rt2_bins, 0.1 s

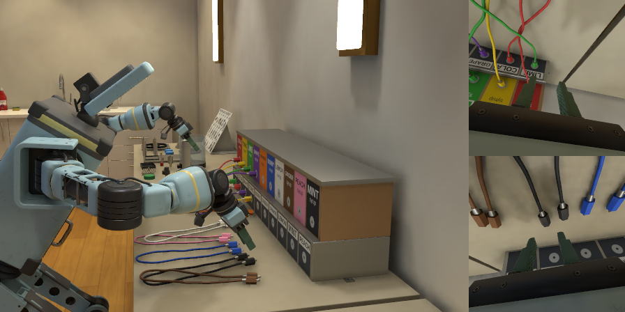R 593 -317 70, 49 7 -87, -14 99 0, 38. L 551 543 202, 60 0 -80, 0 100 0, 38. Base. Camera 308 -1543 557, 19 96 -19, 98 -20 -1

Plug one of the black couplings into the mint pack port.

0 128 128 127 128 128 128 166 119 121 131 127 142 128 167 128 128 128
